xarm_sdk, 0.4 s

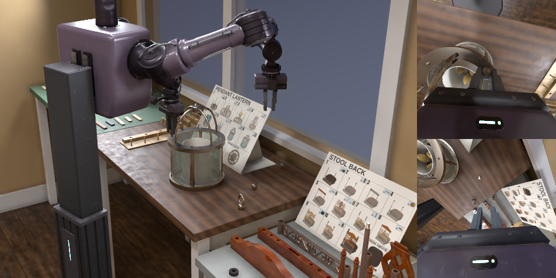R 500 -334 367, 0 0 -100, 68 -73 0, 18. L 381 54 209, 0 1 -100, 17 99 1, 22. Base. Camera -988 -1392 990, 68 62 -38, 67 -74 0
right.set_servo_cartesian([499.6, -333.5, 367.3, 179.9, -0.1, 42.7])
right.set_gripper_position(138)
left.set_servo_cartesian([381.4, 54.5, 208.8, 179.7, -0.3, 170.3])
left.set_gripper_position(169)
base.move(0.0, 0.0, 0.0)

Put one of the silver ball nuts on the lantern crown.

right.set_servo_cartesian([499.7, -333.5, 367.3, 179.9, -0.1, 42.7])
left.set_servo_cartesian([381.1, 54.7, 203.0, 179.9, 0.0, 171.3])
left.set_gripper_position(0)
base.move(0.0, -0.1, 0.0)
